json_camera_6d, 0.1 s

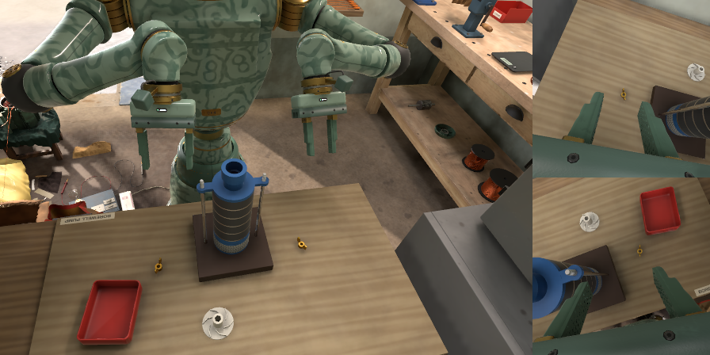R -193 -29 661, -4 93 35, -99 1 -13, 72. L 123 -64 751, 10 98 18, -96 14 -26, 42. Base. Camera 782, 10 -66 -74
{"right": {"position": [-0.193, -0.029, 0.661], "rotation": [0.121, 0.355, -0.927, -0.992, 0.008, -0.126], "gripper": 0.072}, "left": {"position": [0.123, -0.064, 0.751], "rotation": [0.279, 0.151, -0.948, -0.956, 0.142, -0.258], "gripper": 0.042}, "base": [0.000, 0.000, 0.000]}

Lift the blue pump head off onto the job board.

{"right": {"position": [-0.150, -0.060, 0.652], "rotation": [0.173, 0.231, -0.957, -0.985, 0.056, -0.165], "gripper": 0.072}, "left": {"position": [0.127, -0.094, 0.737], "rotation": [0.238, 0.052, -0.970, -0.967, 0.109, -0.232], "gripper": 0.042}, "base": [0.000, 0.000, 0.000]}
